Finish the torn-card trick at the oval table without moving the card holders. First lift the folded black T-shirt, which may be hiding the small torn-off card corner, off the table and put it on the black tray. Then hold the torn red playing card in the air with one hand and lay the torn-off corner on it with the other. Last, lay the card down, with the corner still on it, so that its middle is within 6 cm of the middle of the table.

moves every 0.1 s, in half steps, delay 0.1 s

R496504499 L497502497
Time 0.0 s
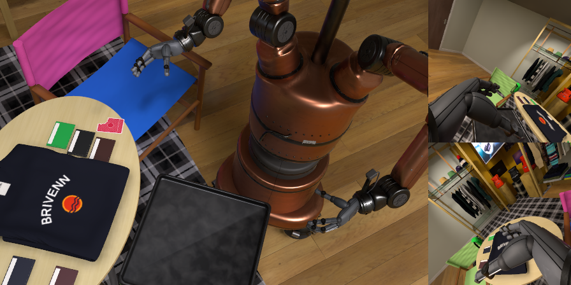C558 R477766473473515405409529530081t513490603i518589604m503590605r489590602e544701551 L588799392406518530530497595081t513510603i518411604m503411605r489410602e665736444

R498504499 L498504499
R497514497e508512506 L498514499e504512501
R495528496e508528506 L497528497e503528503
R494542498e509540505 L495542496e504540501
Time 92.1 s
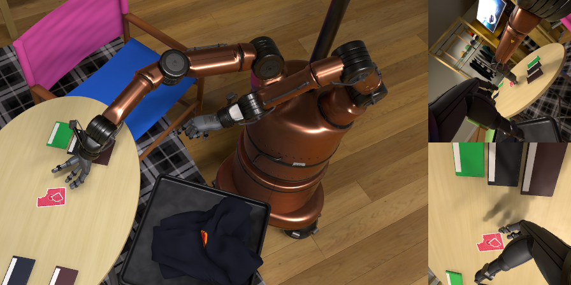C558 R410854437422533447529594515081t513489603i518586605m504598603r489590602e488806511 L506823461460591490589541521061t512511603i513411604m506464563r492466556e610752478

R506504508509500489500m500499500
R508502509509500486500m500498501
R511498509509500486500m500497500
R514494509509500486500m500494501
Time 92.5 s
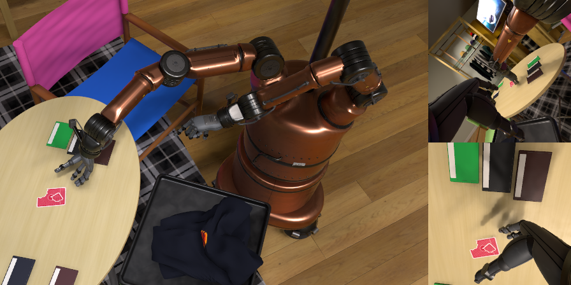C558 R412854439425542449537591521081t513490603i518586605m504596604r489590602e488806510 L506823461460591490589541521061t512511603i513411604m506464563r492466556e610752478

R518486510
R520480514503500497500m500496501
R523474519
R530468520
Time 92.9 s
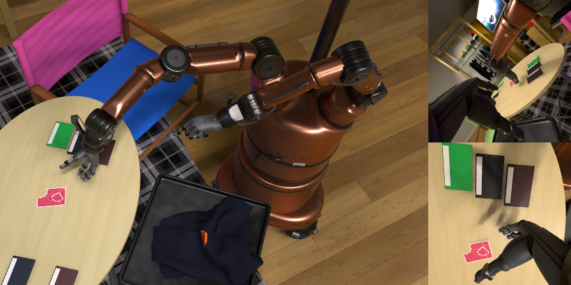C558 R417851442427549451542587524081t513490603i518586605m504591605r489590602e488802513 L506823461460591490589541521061t512511603i513411604m506464563r492466556e610752478

R536464525
R541464532502500501500
R545464540
R549464544502500501500e517434567
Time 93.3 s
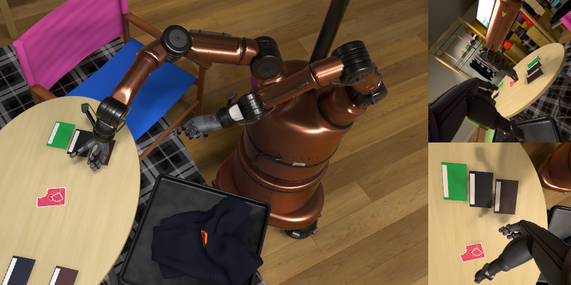C558 R427842449427548452541588525081t513490603i518586605m504590605r489590602e489787528 L506823461460591490589541521061t512511603i513411604m506464563r492466556e610752478

R551466545502500501500
R549466544503500503500
R540474536
R526484525
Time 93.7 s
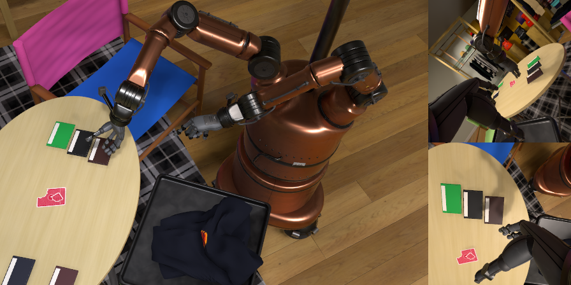C558 R438833459426547452539588526081t513490603i518586605m504590605r489590602e494775540 L506823461460591490589541521061t512511603i513411604m506464563r492466556e610752478

R511494512
hold
R497502497
L496502499
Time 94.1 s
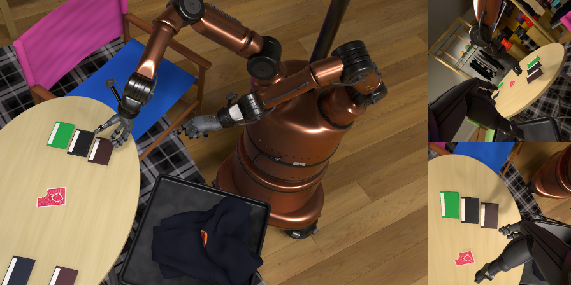C558 R441832462426547452540588526081t513490603i518586605m504590605r489590602e495772541 L506823461460591490589541521061t512511603i513411604m506464563r492466556e610752478

hold
hold
hold
hold
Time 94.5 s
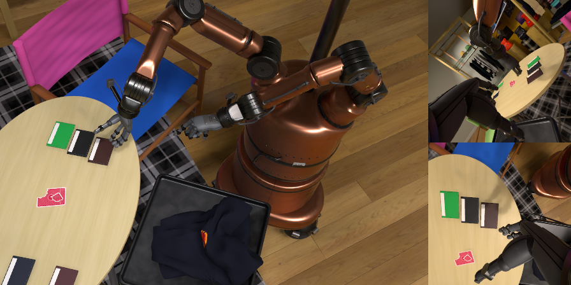C558 R441832462426548452540588526081t513490603i518586605m504590605r489590602e495772541 L506823461460591490589541521061t512511603i513411604m506464563r492466556e610752478

hold
hold
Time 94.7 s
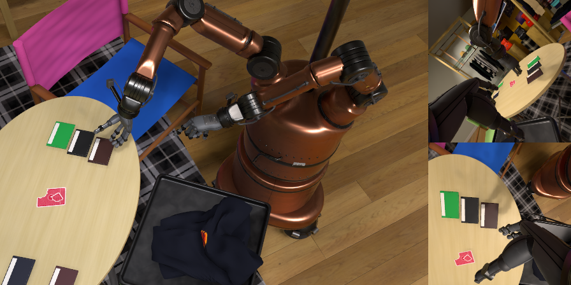C558 R441832462426548452540588526081t513490603i518586605m504590605r489590602e495772541 L506823461460591490589541521061t512511603i513411604m506464563r492466556e610752478

hold
hold
hold
hold
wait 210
done
